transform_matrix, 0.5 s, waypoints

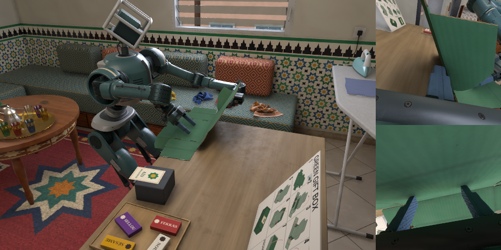R 389 -18 18, 79 5 -62, -6 100 0, 80. L 539 119 107, -10 -99 -10, -99 10 1, 0. Base. Camera 893 -1221 725, -35 81 -47, 92 39 -2
right matrix: -0.614 -0.059 0.787 0.389 -0.035 0.998 0.047 -0.018 -0.788 0.001 -0.615 0.018; gripper: 0.080
left matrix: -0.004 -0.995 -0.100 0.539 -0.100 0.100 -0.990 0.119 0.995 0.006 -0.100 0.107; gripper: 0.000
base: 0.000 0.000 0.000

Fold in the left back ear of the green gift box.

right matrix: -0.643 -0.060 0.764 0.387 -0.036 0.998 0.047 -0.020 -0.765 0.003 -0.644 0.006
left matrix: 0.023 -0.998 0.050 0.551 -0.243 -0.054 -0.969 0.167 0.970 0.010 -0.243 0.072
